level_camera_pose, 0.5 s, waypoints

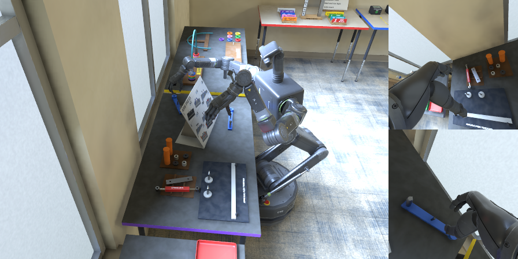R -128 1192 1897, 0 100 0, -94 0 -35, 42, tips 15 18 125, 24 75 126, 6 75 125, -10 40 66, -22 39 59. L 116 876 1172, 0 100 0, 95 0 33, 96, tips 15 12 123, 21 -106 124, 4 -106 125, -13 -107 122, -28 -104 102. Base. Camera 1313, 0 63 77, 100 0 0
R468798724500600500406500465042t500500500i500500500m500500500r500500500l500500500 L529719543500600500595500533096t500500500i500500500m500500500r500500500l500500500 B500500500

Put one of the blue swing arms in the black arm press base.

R469812720499600500404499471042
